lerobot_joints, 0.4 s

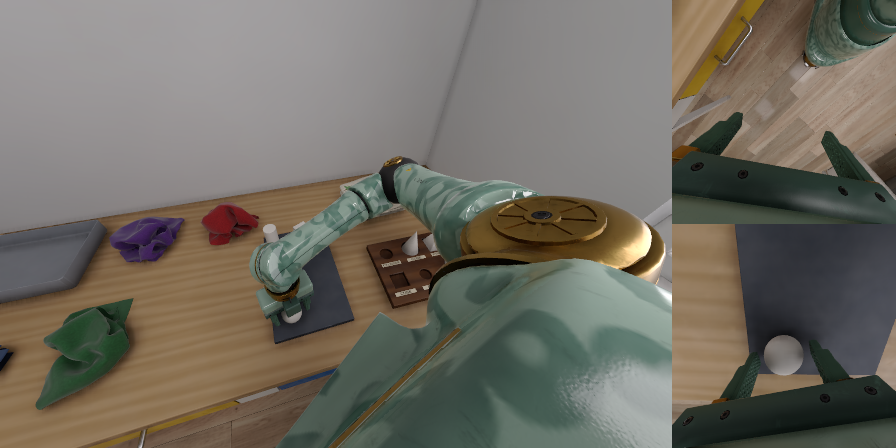R joints 69 44 -96 118 87 -92 124, 358 -170 40, 0 0 -100, -32 -95 -1, 68. L joints 87 94 -89 137 115 -100 -17, 296 380 194, -1 0 -100, -100 3 1, 110. Torso joints 341. Base. Head -49 46. Camera 118 -60 599, 46 -52 -72, -75 -66 0
{"right_j1.pos": 68.8, "right_j2.pos": 44.2, "right_j3.pos": -96.2, "right_j4.pos": 118.0, "right_j5.pos": 87.1, "right_j6.pos": -92.4, "right_j7.pos": 124.3, "right_grip.pos": 62, "left_j1.pos": 86.9, "left_j2.pos": 93.9, "left_j3.pos": -89.5, "left_j4.pos": 137.0, "left_j5.pos": 114.8, "left_j6.pos": -100.5, "left_j7.pos": -17.0, "left_grip.pos": 100, "t1.pos": 341.3, "forward.pos": 0.0, "left.pos": 0.0, "turn_left.pos": 0.0, "pan.pos": -48.7, "tilt.pos": 45.8}

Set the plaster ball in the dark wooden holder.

{"right_j1.pos": 68.8, "right_j2.pos": 44.3, "right_j3.pos": -96.2, "right_j4.pos": 118.1, "right_j5.pos": 87.1, "right_j6.pos": -92.5, "right_j7.pos": 124.4, "right_grip.pos": 37, "left_j1.pos": 86.9, "left_j2.pos": 93.9, "left_j3.pos": -89.5, "left_j4.pos": 137.0, "left_j5.pos": 114.8, "left_j6.pos": -100.5, "left_j7.pos": -17.0, "left_grip.pos": 100, "t1.pos": 341.3, "forward.pos": 0.0, "left.pos": 0.1, "turn_left.pos": 0.0, "pan.pos": -48.7, "tilt.pos": 45.8}
